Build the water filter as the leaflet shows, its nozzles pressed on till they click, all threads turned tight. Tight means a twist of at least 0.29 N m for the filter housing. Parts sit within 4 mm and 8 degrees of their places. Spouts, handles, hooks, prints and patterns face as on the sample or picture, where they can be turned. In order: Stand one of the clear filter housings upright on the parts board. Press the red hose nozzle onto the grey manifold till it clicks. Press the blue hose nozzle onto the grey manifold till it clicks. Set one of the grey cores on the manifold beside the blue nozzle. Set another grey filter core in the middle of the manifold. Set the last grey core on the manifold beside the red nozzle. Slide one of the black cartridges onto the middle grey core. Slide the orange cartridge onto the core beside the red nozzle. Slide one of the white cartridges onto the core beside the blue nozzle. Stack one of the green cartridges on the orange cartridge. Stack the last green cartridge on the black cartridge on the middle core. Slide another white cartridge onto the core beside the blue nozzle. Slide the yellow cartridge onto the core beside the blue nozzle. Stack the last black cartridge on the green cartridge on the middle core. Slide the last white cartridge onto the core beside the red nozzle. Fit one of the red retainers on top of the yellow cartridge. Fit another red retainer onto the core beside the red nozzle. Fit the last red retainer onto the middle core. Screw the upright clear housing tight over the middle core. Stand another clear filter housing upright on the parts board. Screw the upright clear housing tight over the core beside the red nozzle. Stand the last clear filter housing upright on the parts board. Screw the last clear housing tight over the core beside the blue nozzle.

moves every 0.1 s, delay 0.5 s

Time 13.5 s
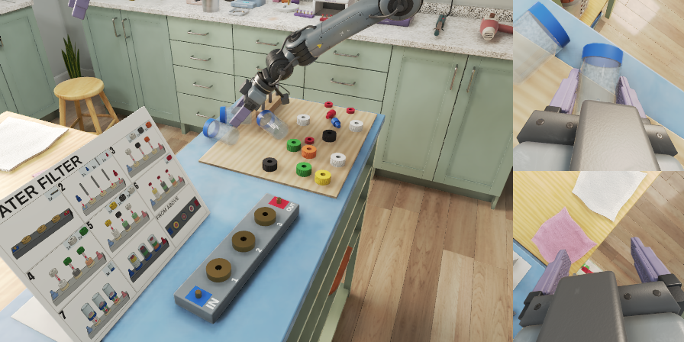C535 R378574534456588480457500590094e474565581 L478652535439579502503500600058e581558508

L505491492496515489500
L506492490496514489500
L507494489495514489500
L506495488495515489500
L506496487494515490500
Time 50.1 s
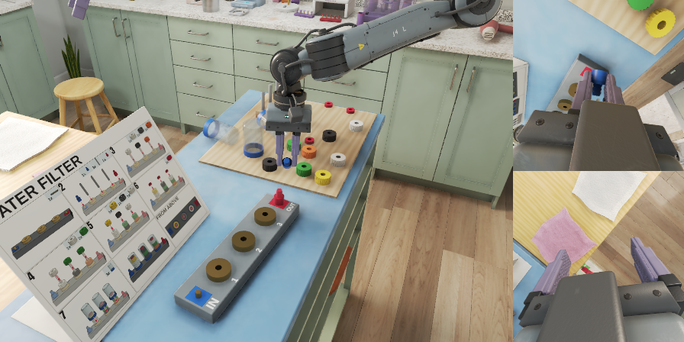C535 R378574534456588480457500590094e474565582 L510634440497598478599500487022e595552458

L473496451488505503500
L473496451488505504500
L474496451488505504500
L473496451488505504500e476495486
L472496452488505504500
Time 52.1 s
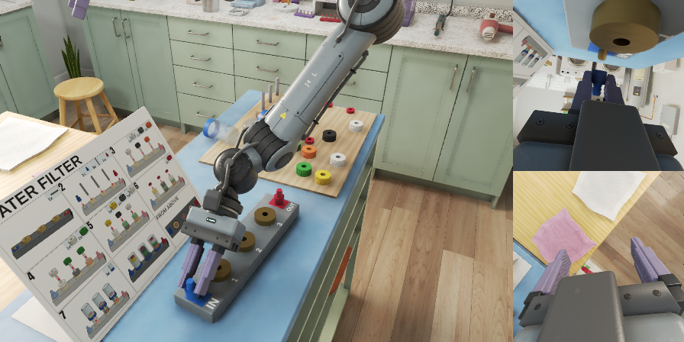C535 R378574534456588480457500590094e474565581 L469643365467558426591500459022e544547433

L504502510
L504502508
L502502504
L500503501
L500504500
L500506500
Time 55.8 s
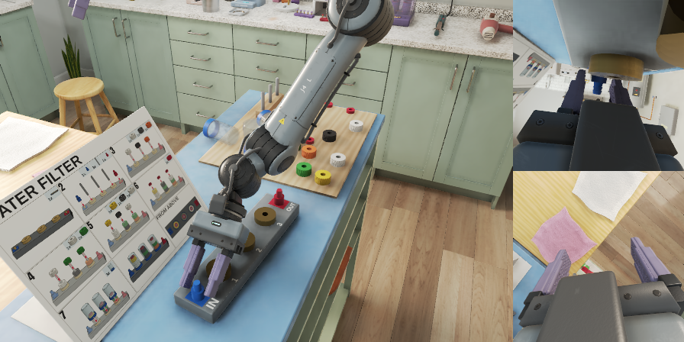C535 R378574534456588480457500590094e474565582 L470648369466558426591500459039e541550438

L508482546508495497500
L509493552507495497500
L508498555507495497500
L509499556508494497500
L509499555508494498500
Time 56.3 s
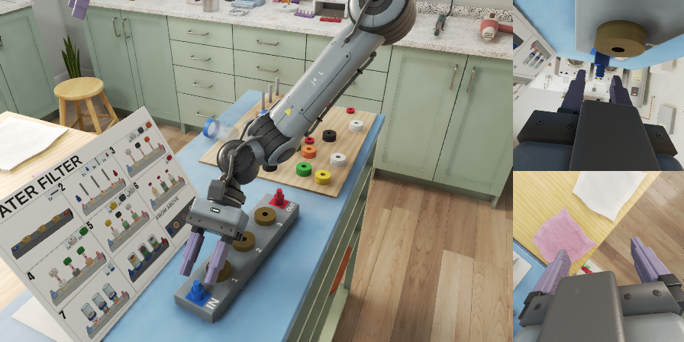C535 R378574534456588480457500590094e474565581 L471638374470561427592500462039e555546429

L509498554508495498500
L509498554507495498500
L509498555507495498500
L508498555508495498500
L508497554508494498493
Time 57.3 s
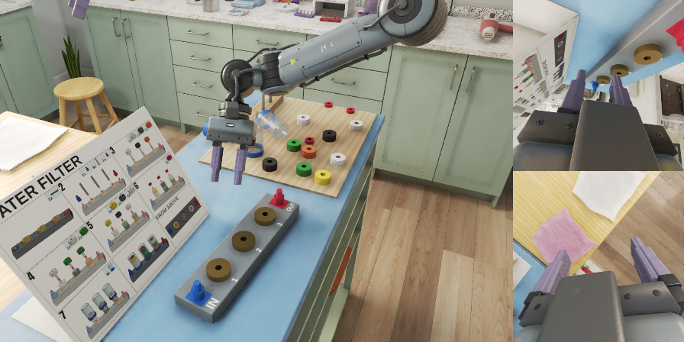C535 R378574534456588480457500590094e474565582 L481633433489582444598500481039e562551436

L508497555508495499500
L508497555508495499500
L508497555508495499500e489510521
L509497556508494500500e489509522
L508497556508494500500e491509524
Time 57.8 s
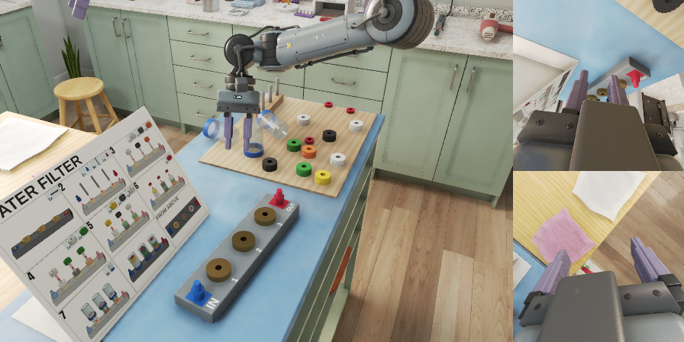C535 R378574534456588480457500590094e474565582 L485631463495590457600500490032e558555443

L508496555508495500500e494509526
L508496555508495500500e495508527
L508497555508495501500e496508529
L508497555508495501500e498507531
L508496555508495501500e499506532
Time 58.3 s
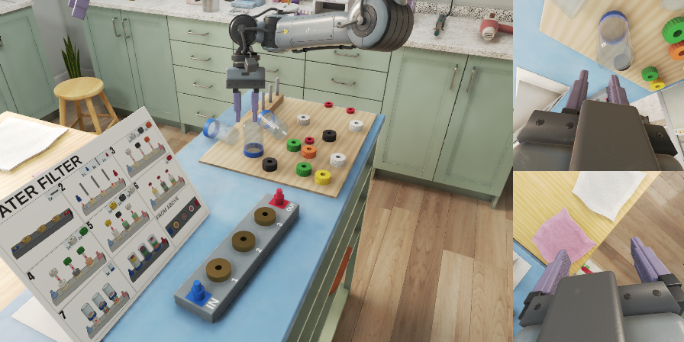C535 R378574534456588480457500590094e474565582 L490629494500596470600500501032e552560454

L507496556509495501500e501506534
L507500555508495501500
L507504551508495501500
L504512534506496501500
L503520515504498501500
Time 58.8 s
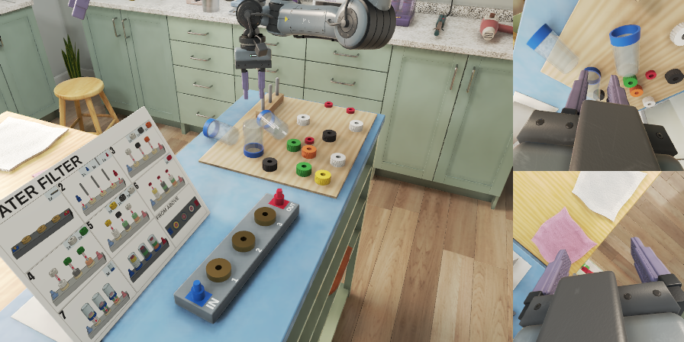C535 R378574534456588480457500590094e474565581 L495627524501599485599500510032e550564470

L501515503502499500500
L501506500
hold
hold
hold
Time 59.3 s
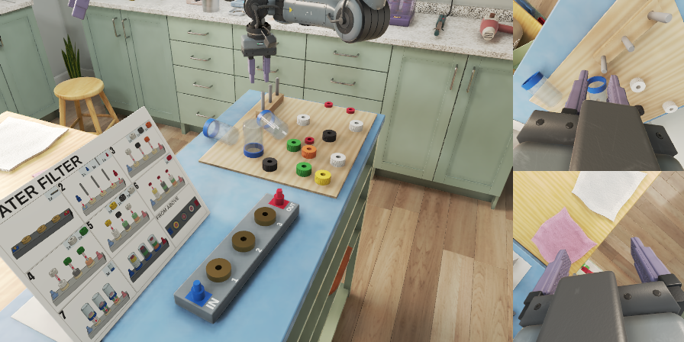C535 R378574534456588480457500590094e474565582 L497631549500600498598500519032e556565488

L505506497
L509512494501500501500
L507520495
L502525498
L500522500
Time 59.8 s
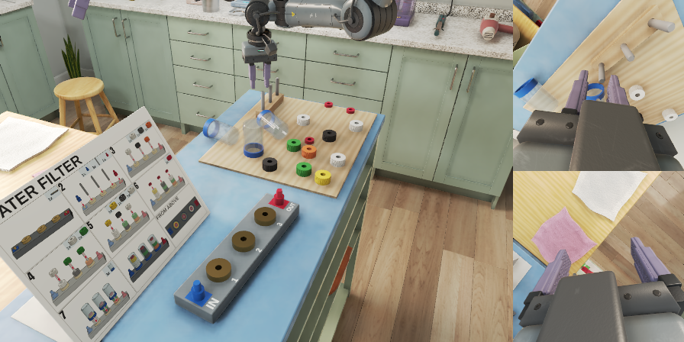C535 R378574534456588480457500590094e474565582 L498633549500600500598500520032e558565489

L500515500
L500508500
L499502500
hold
L500500500500500500468
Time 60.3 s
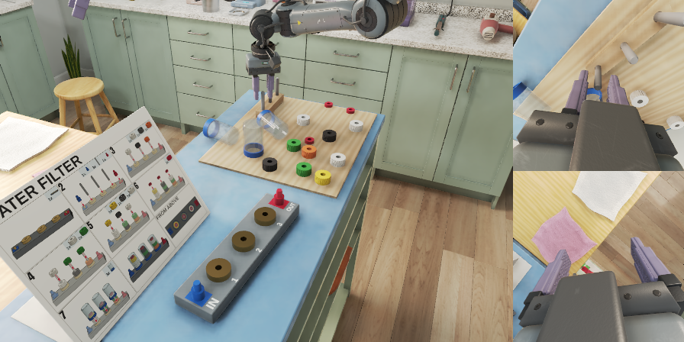C535 R378574534456588480457500590094e474565582 L500644547500600500598500520032e565564494

L500500500
hold
hold
hold
hold
hold
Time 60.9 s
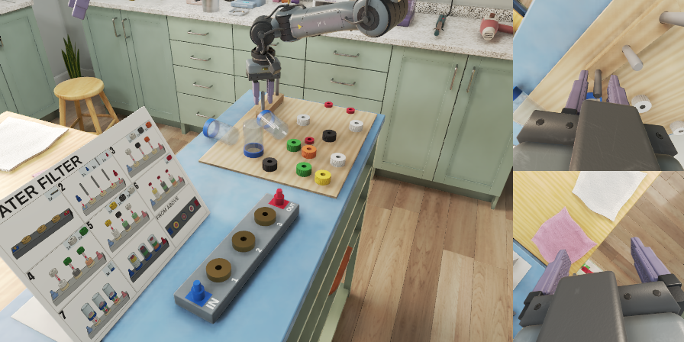C535 R378574534456588480457500590094e474565582 L500646547499600500598500520032e565564495

hold
L500489500
L500477500
L499466498499498500500
L499458496499497500500
L498452490500496500500
L498452481501495499500
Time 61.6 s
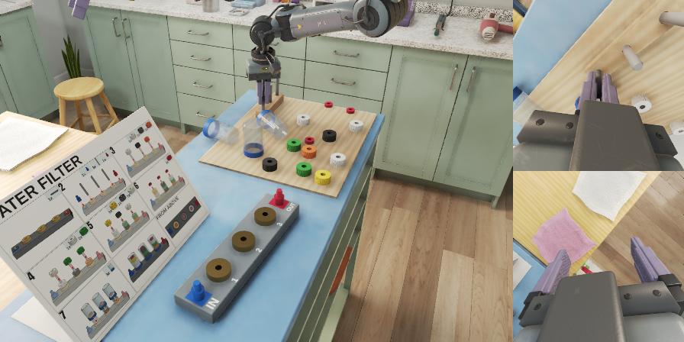C535 R378574534456588480457500590094e474565582 L500646547499600500598500520011e565564495

L497461467500494499500e478495458
L495472456500494499500e490493459
L494486449500495499500
L493497446500495499500
L493504445499494500500
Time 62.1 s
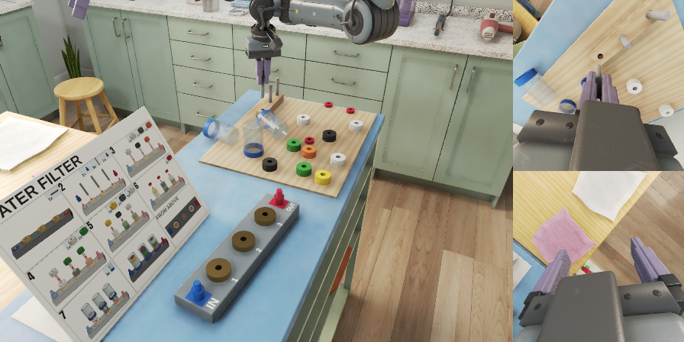C535 R378574534456588480457500590094e474565582 L500623544498600500597501525011e553565476

L492506446499494501500
L492507446500495501500e527498502
L492508445500495500500e524499509
L492508445499494500500
L492508445499494500500
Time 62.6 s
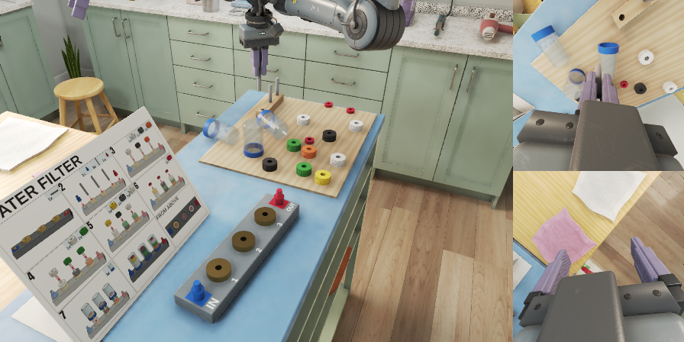C535 R378574534456588480457500590094e474565581 L497614521500600501594500533011e556562462

L492508445499495500500
L492508445499495500500
L492508445499494500500
L492508445499494500500
L492508445499495500500
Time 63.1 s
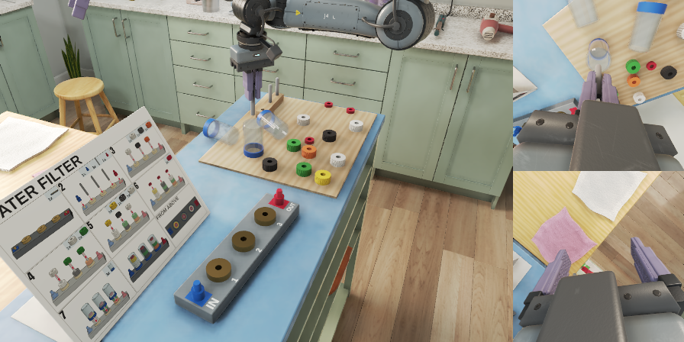C535 R378574534456588480457500590094e474565581 L493617488500600501590500544011e572562467

L492507445499495500500e473504510
L492507445500494501500e468503506
L492507445500494500500e465502502
L492508446499495500500e464500496
L492507445499495500500e463498492
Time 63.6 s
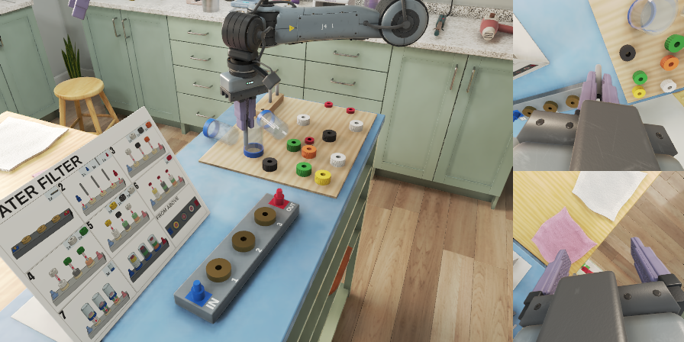C535 R378574534456588480457500590094e474565581 L489622458500600501585500553011e568564478

L492507446500494500500e462495487
L492506445499494500500
L492507445499495500500
L492507446500495500500
L492507446500494500500
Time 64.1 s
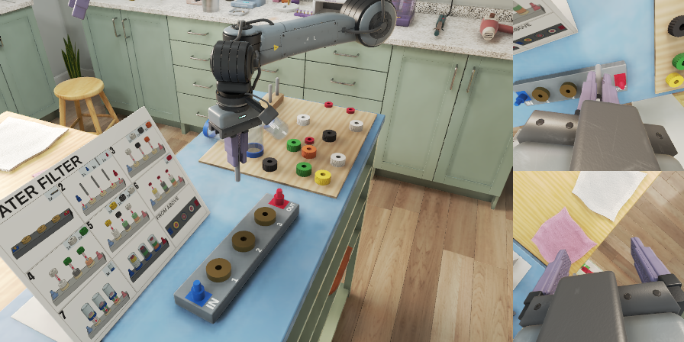C535 R378574534456588480457500590094e474565582 L485626428499600501579500562011e549565478

L492507448499495500500
L494510461499496500500
L496512476499497501500
L498510490
hold
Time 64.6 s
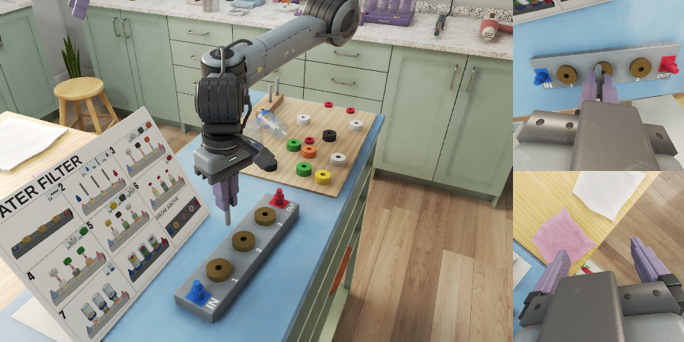C535 R378574534456588480457500590094e474565582 L482629401500600501573499569011e532560468

L500501500
hold
hold
hold
L499501500
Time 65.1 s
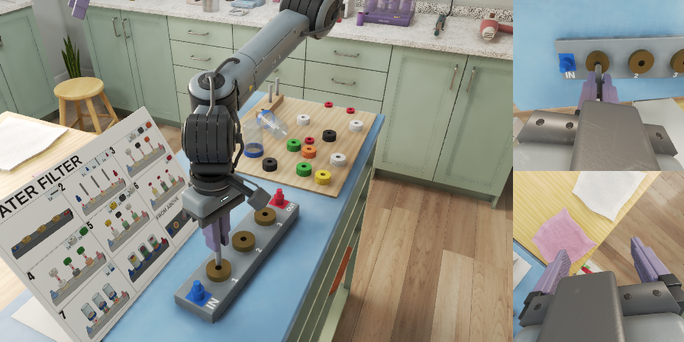C535 R378574534456588480457500590094e474565581 L479635383499600501568500573011e522552455

L498502500500500499500
L498505500
L500508500
L501510500
L500510500
L501514502500500500500
L502517504500500500500
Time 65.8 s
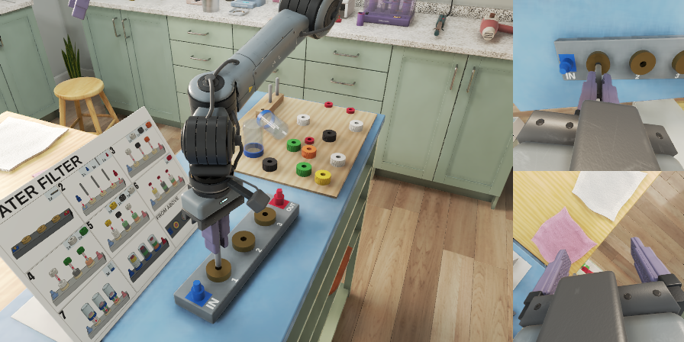C535 R378574534456588480457500590094e474565581 L478636383500600500568500573011e521551454

L503516505
L503515505
hold
L503515505
L503514505
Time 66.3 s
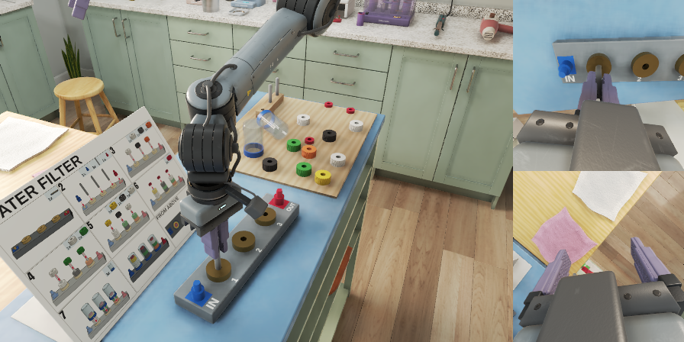C535 R378574534456588480457500590094e474565581 L478638383500600501568499573011e520550452

L502510503e497500502
L501504502e498500502
L501498501499500501500e501502504
L501494501
L500492501
hold
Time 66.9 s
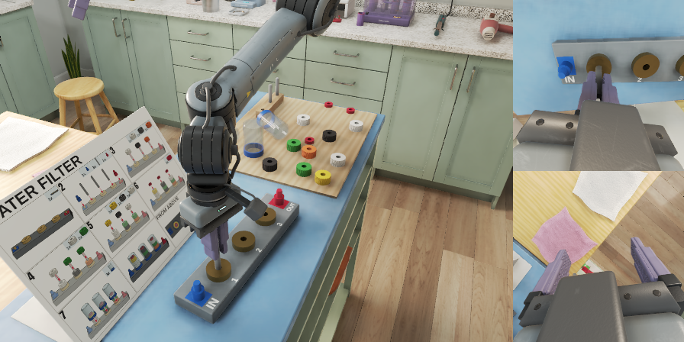C535 R378574534456588480457500590094e474565581 L478639383500600502568499574011e519550452

hold
L499495499
hold
hold
L499493499501500500500
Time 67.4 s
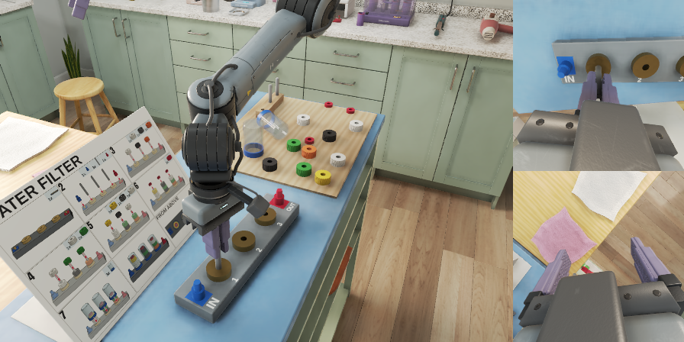C535 R378574534456588480457500590094e473565582 L479638383499600500568501573011e520551454

L499493499502500500500
L499497499
L499502499
L499505500
L500507501
L501513502
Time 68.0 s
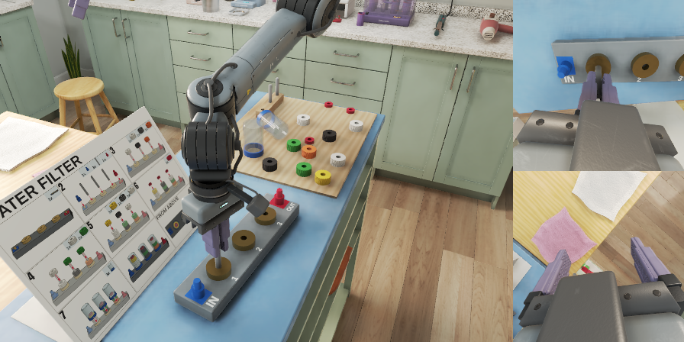C535 R378574534456588480457500590094e474565582 L479638383499600501568500573011e520551453

L502517504
L502517505
hold
hold
hold
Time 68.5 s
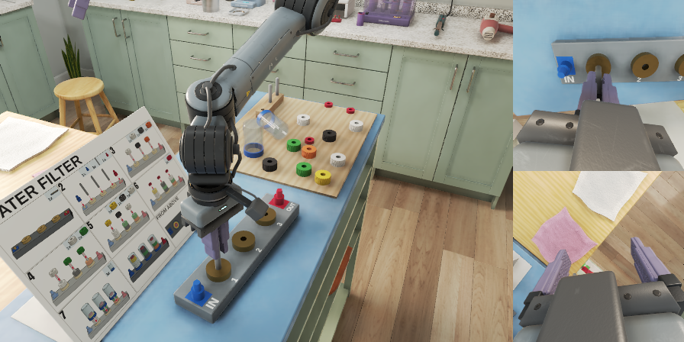C535 R378574534456588480457500590094e474565581 L478639383500600503568498573011e519549451

L502509503
L501501502
L500493501
L500487501
L499486500
hold
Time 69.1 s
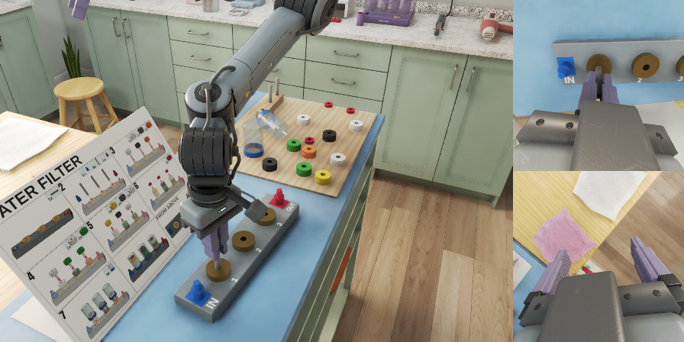C535 R378574534456588480457500591094e474565581 L478639383500600502568498574011e519549452

hold
L499495498
hold
hold
L498497499499500501500
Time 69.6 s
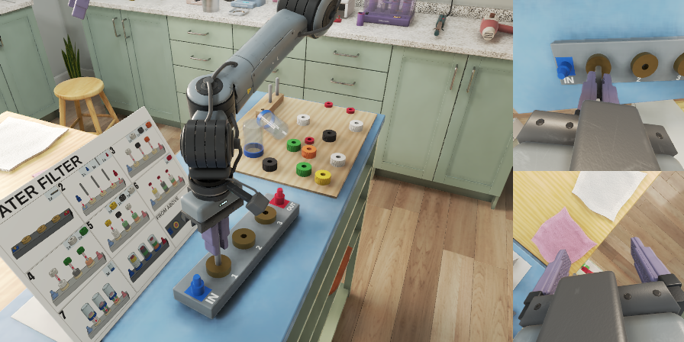C535 R378574534456588480457500590094e473565582 L478637384499600502568499573011e520551454

L498499500
L498501500
L498504500
L499506500
L500503500
L501508502
L502512503
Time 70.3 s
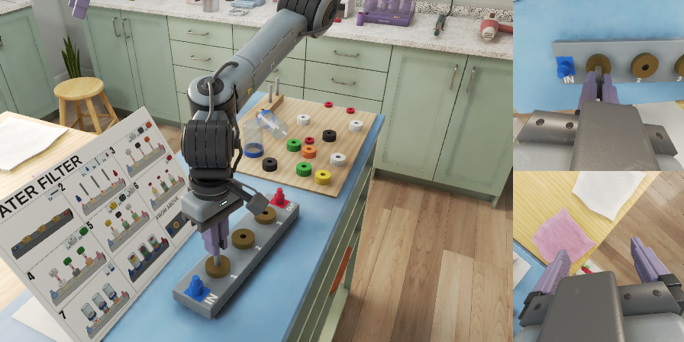C535 R378574534456588480457500590094e474565582 L478638384498600501568501573011e520551454

L502513504500500500500
hold
hold
L502506503499500501500
L501498501
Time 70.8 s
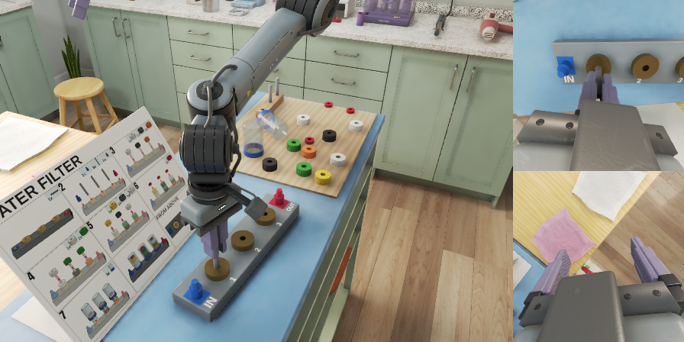C535 R378574534456588480457500590094e474565581 L478639384499600502568500574011e520550453

L500491501e499502505
L500484500
L499485500
L500491498
hold
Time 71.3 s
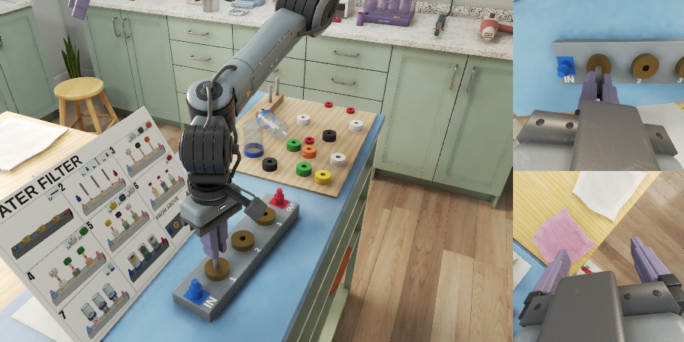C535 R378574534456588480457500591094e474565581 L478639384499600501568500574011e520551453

hold
hold
hold
L499495496
L499495495
hold
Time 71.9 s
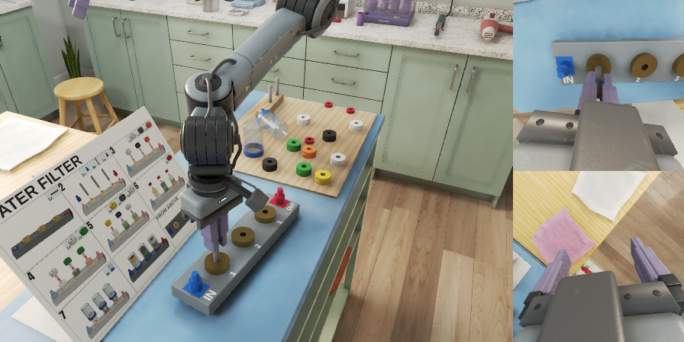C535 R378574534456588480457499590094e473565582 L478636384498600502568500574011e520551455

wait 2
L496497499498500501500
L495500500
L495501500498500501500
L498500499
L499501499
L499503499
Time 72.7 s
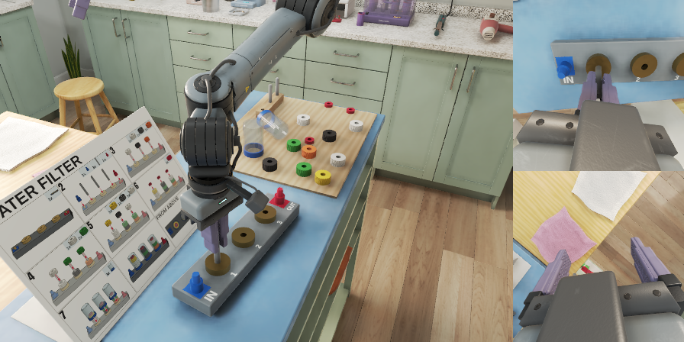C535 R378574534456588480457499590094e474565582 L478636384499600502568499574011e520551454

L500506499
L501509500
L502515501
L503519503
L503519504
